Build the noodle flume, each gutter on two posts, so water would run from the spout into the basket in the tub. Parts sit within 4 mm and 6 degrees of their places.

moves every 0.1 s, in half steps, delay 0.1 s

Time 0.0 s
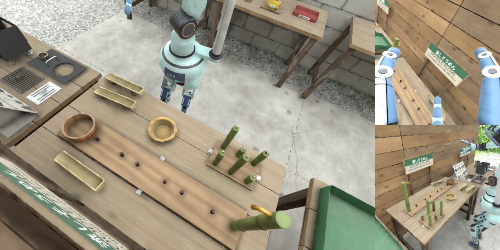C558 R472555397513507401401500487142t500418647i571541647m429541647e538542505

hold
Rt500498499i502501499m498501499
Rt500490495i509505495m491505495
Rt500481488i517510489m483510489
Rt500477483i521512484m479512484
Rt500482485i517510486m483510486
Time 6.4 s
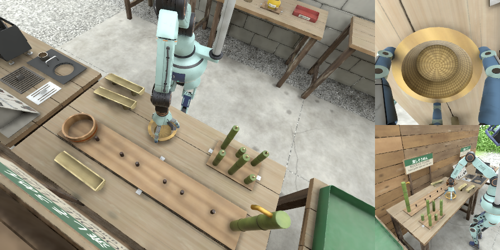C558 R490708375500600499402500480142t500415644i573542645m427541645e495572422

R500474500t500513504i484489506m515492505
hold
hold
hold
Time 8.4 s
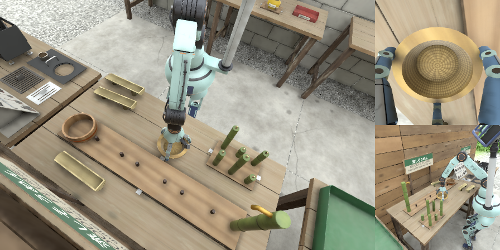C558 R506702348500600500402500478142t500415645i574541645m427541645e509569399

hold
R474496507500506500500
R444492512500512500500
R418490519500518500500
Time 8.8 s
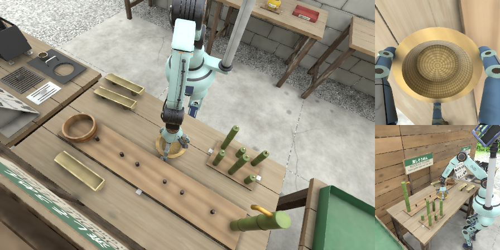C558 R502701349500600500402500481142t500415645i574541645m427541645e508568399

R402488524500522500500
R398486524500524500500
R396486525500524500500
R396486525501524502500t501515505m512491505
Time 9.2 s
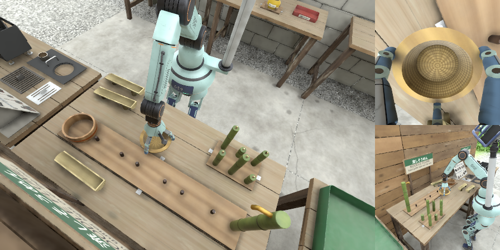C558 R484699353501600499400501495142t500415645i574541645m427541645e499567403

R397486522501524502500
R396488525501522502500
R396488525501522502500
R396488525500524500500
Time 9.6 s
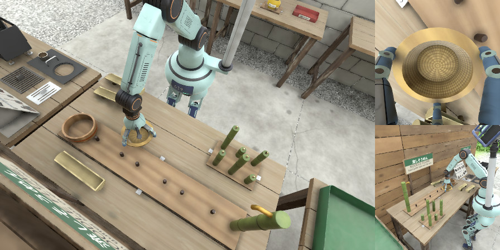C558 R461696358501600500401501513142t500416645i574542645m427541645e488568407

R398488524498524501500
R398486524499522503500
R398486524501522502500
R398488524501524502500
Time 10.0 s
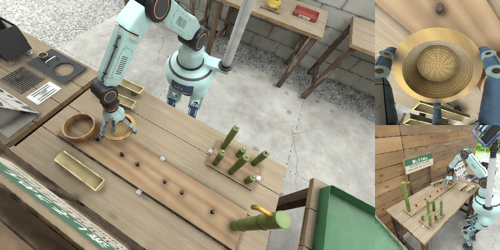C558 R435693364500600499405501532142t500416645i574542645m427541645e478570411

R397488522501524502500
R399488523500522500500
R404488523500522500500
R422490518499518503500
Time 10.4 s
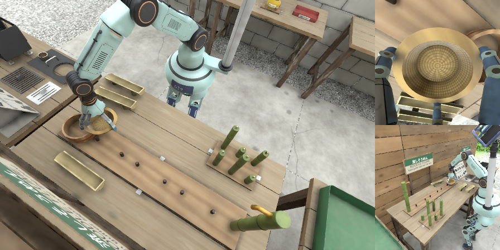C558 R413691369501600499412501548142t500416645i574542645m427541645e467576414

R447494513499512503500
R474496507
hold
hold
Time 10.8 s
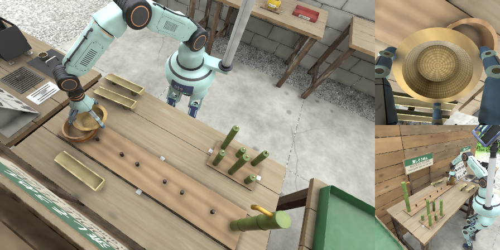C558 R403689371500600499416500555142t500416645i574542645m427541645e461581416

Rt501514505i486488506m511491505
R497500499
R481502495
R462504490
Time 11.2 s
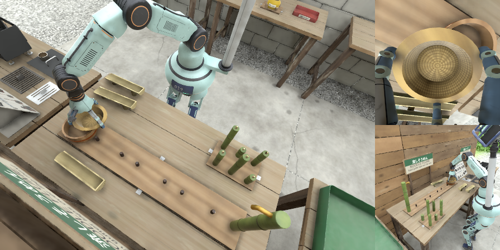C558 R402689371500600499416500555142t500416645i574542645m426541645e461581416

R445506486502500499500
R437508484
R443520487
R454532490
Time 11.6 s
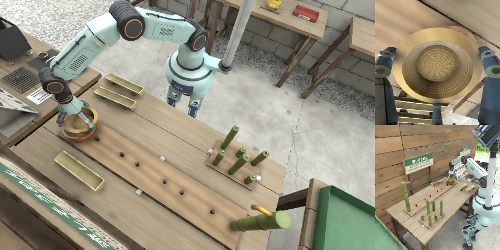C558 R390691368500600500416500555142t500415645i574542645m426541645e455591415

R475542494501500502500
R491548496
R499544498
R500532500
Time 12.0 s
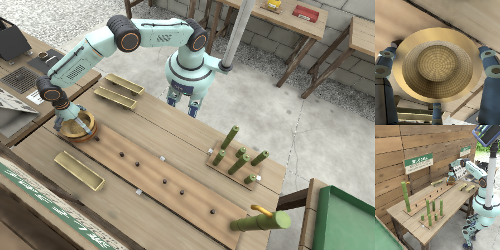C558 R385700367500600501416500555142t500415645i574542645m426541645e450603413

R500514500
hold
Rt501515504i487488505m511492504
R500500500
hold
R500500504
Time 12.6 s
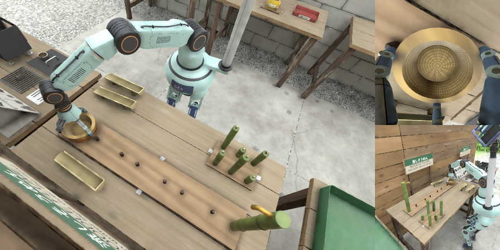C558 R385704367500600501416499555142t500416645i574542645m426541645e450605413

R501500509
hold
hold
hold
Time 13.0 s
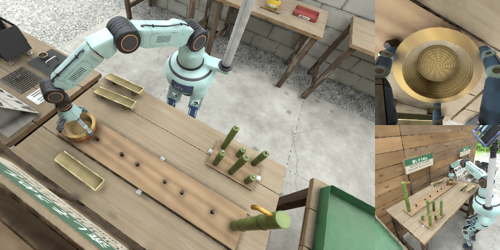C558 R385704368500600501416499555142t500416645i575541644m427541645e450604414

Rt500507502i493494503m505496502
Rt500499500i500500501m500500501
Rt500498500i502501499m498501500
Rt500496499i503502498m497502499
Rt500489493i508505492m491505493
Rt500489492i511508490m491506492
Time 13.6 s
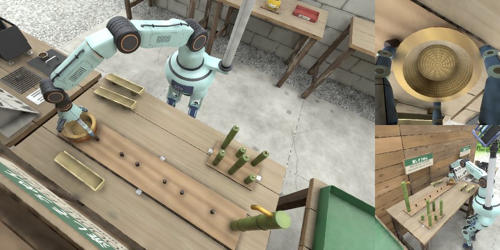C558 R386704368500600501416499555142t500412644i578543643m424543644e450604414

Rt500494495i506505495m494504495
Rt500499499i500501500
Rt500501501
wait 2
Rm501500500
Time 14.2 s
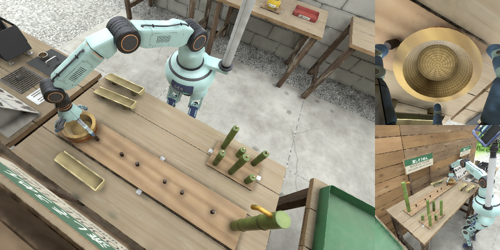C558 R386704368500600501416499555142t500404638i583548638m417548638e450604414

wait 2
R503474501
R511450498500498500500t500507504i496498503m504498503
R536450490498490504500t500513508i491495507m509495507
R565466484495480508500i491495507m509495507
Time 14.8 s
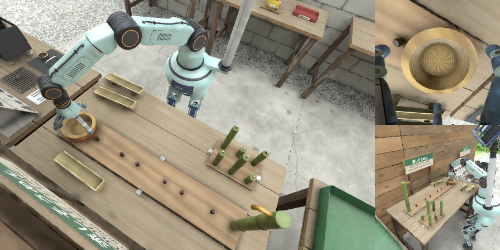C558 R387697368499600500416499554142t500408640i581547639m419547639e451600414

R584472480495474508500t500509504i491495506m509494506
R592474478493472509500t500507502i490494504m510494504
R598476476493470509500t500506501i490494502m509494502
R601476477493470509500t500504500i488493500m511493500
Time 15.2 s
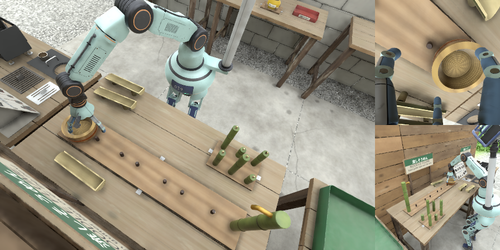C558 R406691363493600495407495536142t500421647i569540646m431540647e463582413

R601476477491470508500t500504500i490494500m510494500
R602474476490468506500t500509500i490495500m510495500
R601474477491468505500t500510500i489494500m510494500
R601476477491470505500t500509500i490494500m510494500
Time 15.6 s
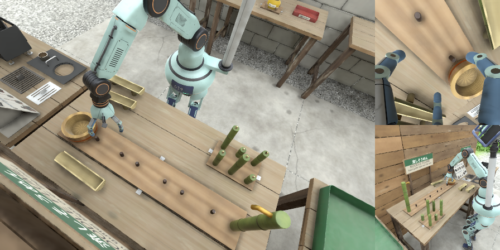C558 R428685358488598486401490514117t500429647i556532647m444532647e477568415

R601476477490470506500t500507500i490494500m510494500
R601474477489470504500t500508500i490494500m510494500
R601474477489470504500t500508500i490494500m510494500
R599476475489468504500t500509500i490494500m510494500
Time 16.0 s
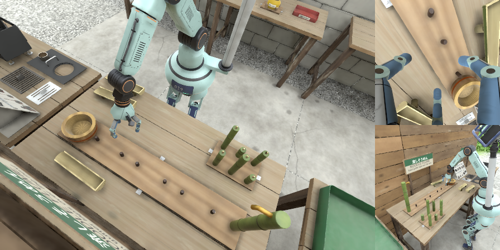C558 R447681354488597477401486495094t500439647i545526647m455526647e490558418

R598476476489468502500t500509500i490494500m510494500
R599474475488468500500t500510500i495497500m509495500
R599474475487470501500t500510500i495498500m505498500
R599476475487470501500t500511500i496498500m503498500
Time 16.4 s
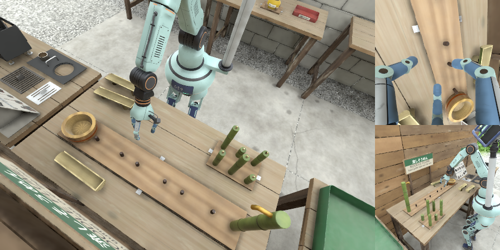C558 R472674348493593465406481470067t500452647i534519647m467519647e500552422

R601476477487468498500t500508500i499500500m501499500
R599476475487468498500t500506499i491495498m509495498
R598474474487468498500t500505500i499499500m501500500
R599474475487468498500t500507498i492495498m507496498
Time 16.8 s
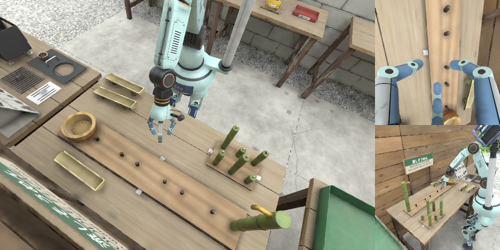C558 R491670343500590456414477454056t500461647i530518646m471517646e507548426

R599476475488470496500t500502500i503501501m497502501
R599478475488470496500
R598478474488468496500t500499501
R598480474487468494500
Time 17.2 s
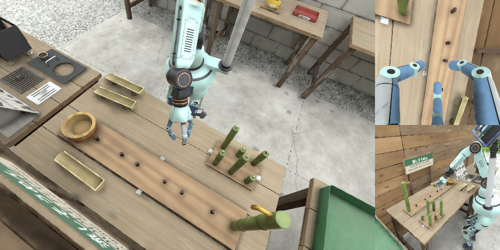C558 R516664337514585449428473436052t500465646i529516647m471517647e512547427

R601484474487466494500i501501500
R603488473487466494500
R600490473488468491500
R600492473489468490500
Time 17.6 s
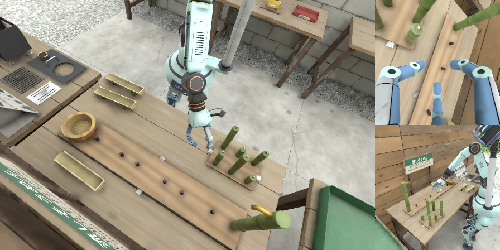C558 R539661332530580447445469423053t500465647i530517647m470517647e516547425

R601496474489466490500
R601500474489466490500
R598500474489468490500
R594500474490470492500
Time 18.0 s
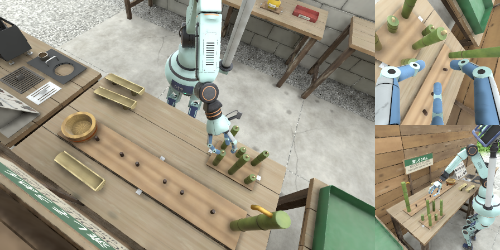C558 R561660327547573451463466414053t500465647i530517647m470517647e521551418

R574500479493476492500
R552500485496484493500
R524500493498492497500
hold
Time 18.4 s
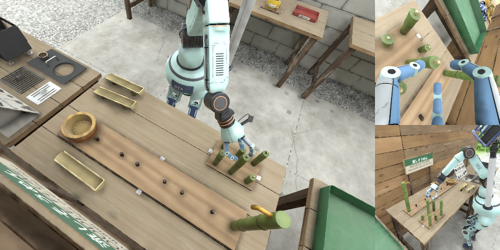C558 R576660323558569456475464410053t500465647i530517647m470517647e525556412

hold
hold
hold
R513518495
R526536489t500506500i494497500m506496500
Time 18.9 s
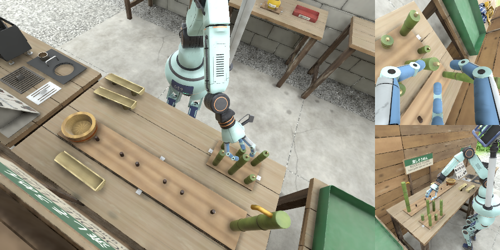C558 R576660323558569456475463410053t500465647i530517647m470517647e525556411

R530540487t500512500i489494500m511493500
R523534488499500498500t500512500i489494500m511493500
R513518495t500512500i489493500m511494500
Rt500502499i497498498m504498498
